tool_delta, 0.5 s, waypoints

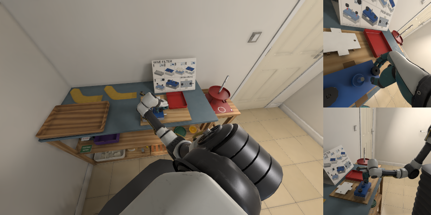R -7 645 520, -1 100 -1, 70 1 71, 37, tips 15 20 124, 24 73 125, 7 73 125, -10 40 66, -22 40 59. Base. Head -41 50. Camera 1539, 0 77 64, 100 0 0

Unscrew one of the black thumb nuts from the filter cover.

R501501499499500584499t500501500m499500500r500500500l500500499 B500500500
